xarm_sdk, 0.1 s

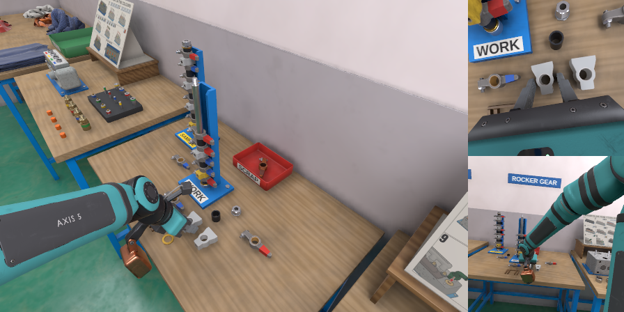R 542 344 18, 49 9 -87, 18 -98 0, 43. Base. Camera 406 -83 633, 43 63 -65, 82 -57 0
arm.set_servo_cartesian([542.2, 344.2, 17.9, -180.0, -29.8, 10.1])
arm.set_gripper_position(334)
base.move(0.0, 0.0, 0.0)

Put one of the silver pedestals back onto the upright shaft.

arm.set_servo_cartesian([542.9, 344.9, 18.0, -180.0, -29.8, 10.1])
arm.set_gripper_position(25)
